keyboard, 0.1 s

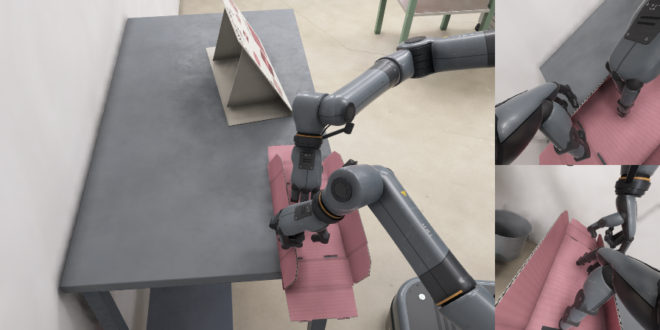R 120 831 671, -1 100 -1, -17 -1 -99, 70, tips 14 -12 122, 29 104 124, 6 44 73, -13 40 66. L 86 798 540, 10 99 -1, 98 -11 -15, 27, tips 17 -15 108, 26 -74 108, 6 -44 75, -13 -40 67. Base. Camera 845, -2 72 69, 100 3 0

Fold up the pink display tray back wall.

R> x15 L> a5 r1
